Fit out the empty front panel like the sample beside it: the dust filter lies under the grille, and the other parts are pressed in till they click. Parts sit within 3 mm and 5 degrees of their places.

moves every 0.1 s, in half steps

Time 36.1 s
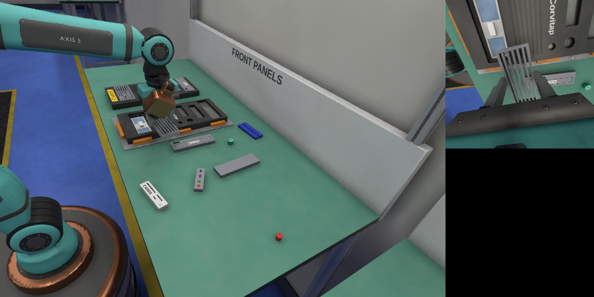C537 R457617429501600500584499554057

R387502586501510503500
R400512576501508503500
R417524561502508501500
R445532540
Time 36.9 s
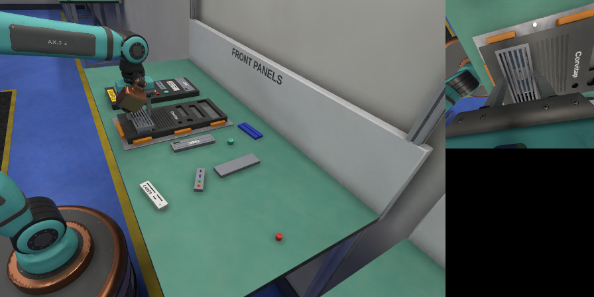C537 R437623444500600500587500549057

hold
hold
hold
R501498498
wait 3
R499504497
R499508497
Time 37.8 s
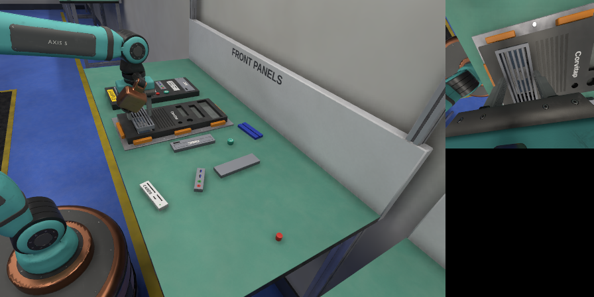C537 R437623444500600500587500549057

R501516498500502500500
R500522500
R498534499
R498540499
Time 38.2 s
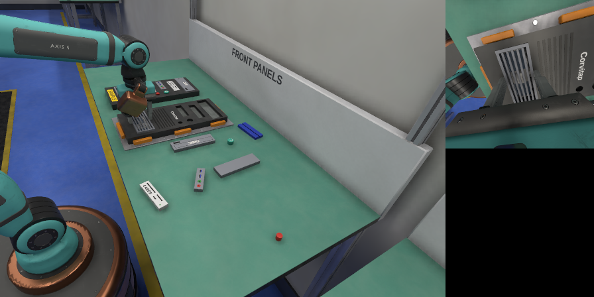C537 R438627444500600500588500548057

R498538499
hold
R498522499500500500500
R498506499
R498500499
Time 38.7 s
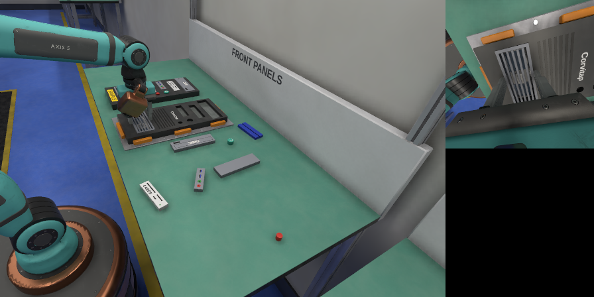C537 R438627444500600500588500548057

R498496499500500500510
hold
hold
R499496497
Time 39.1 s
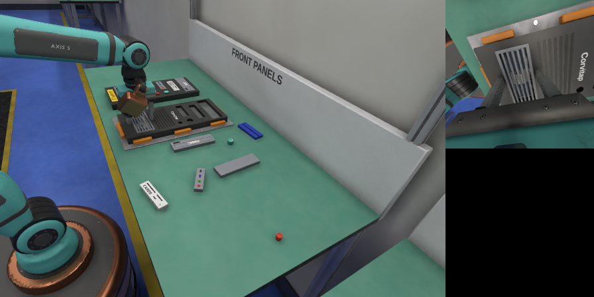C537 R438627444500600500588500548067

hold
hold
hold
R502482494
R510466487500502500500
